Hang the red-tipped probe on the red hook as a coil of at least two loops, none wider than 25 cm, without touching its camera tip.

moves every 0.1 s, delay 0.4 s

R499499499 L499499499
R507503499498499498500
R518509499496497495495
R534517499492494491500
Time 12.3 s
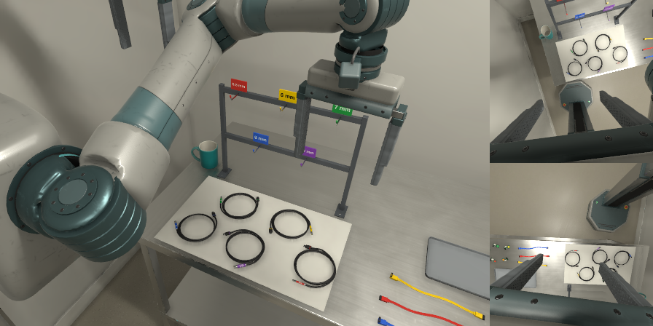C539 R541597365500600500415500552128e484552423 L445574440500600500586500448128e362509462

R547522499489492487497
R555526500486490485500
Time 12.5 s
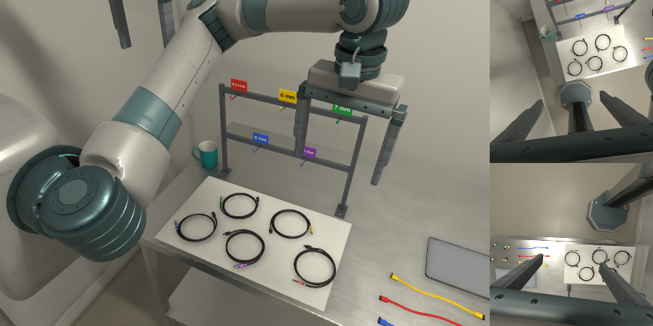C539 R541597365500600500415500552128e484552423 L445574441500600500586500448128e362509462

R559528500486490483497
R559528501486489483500e501548509
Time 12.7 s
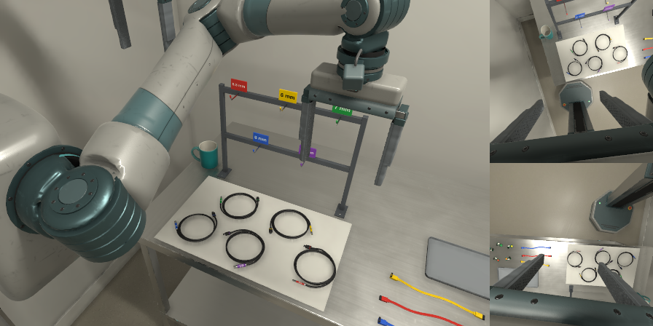C539 R546599365504600496413506549123e485556424 L445574440500600500586500448128e363509462

R558528501486489483500
R557527503485489483500
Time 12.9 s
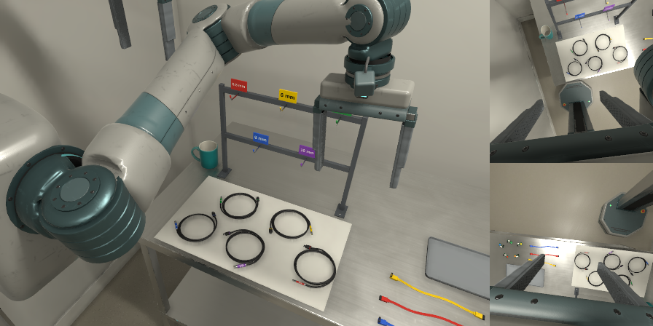C539 R553603365511599491412514545120e486559425 L445574440500600500586500448128e363509462

R556528504485489483494
R554528506485489482500
